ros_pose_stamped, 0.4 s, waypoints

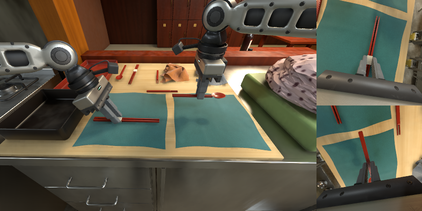R 475 -134 70, 0 0 -100, 100 -3 0, 10. L 423 132 18, -1 -42 -91, -100 3 0, 15. Base. Head 0 40. Camera 125 0 315, 77 0 -64, 0 -100 0
right_pose: {position: {x: 0.4753, y: -0.1338, z: 0.0705}, orientation: {x: 0.718, y: 0.696, z: 0.002, w: 0.000}}
right_gripper: {position: 0.0096}
left_pose: {position: {x: 0.4235, y: 0.1316, z: 0.0178}, orientation: {x: 0.679, y: -0.702, z: 0.150, w: 0.156}}
left_gripper: {position: 0.0150}
base: {forward: 0.0000, left: 0.0000, turn_left: 0.000}
head: {pan: -0.001, tilt: 0.697}

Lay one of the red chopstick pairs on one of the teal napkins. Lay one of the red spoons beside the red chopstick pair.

right_pose: {position: {x: 0.4754, y: -0.1336, z: 0.0699}, orientation: {x: 0.718, y: 0.696, z: 0.002, w: 0.000}}
right_gripper: {position: 0.0072}
left_pose: {position: {x: 0.4236, y: 0.1319, z: 0.0176}, orientation: {x: 0.679, y: -0.701, z: 0.150, w: 0.155}}
left_gripper: {position: 0.0260}
base: {forward: 0.0002, left: 0.0000, turn_left: 0.000}
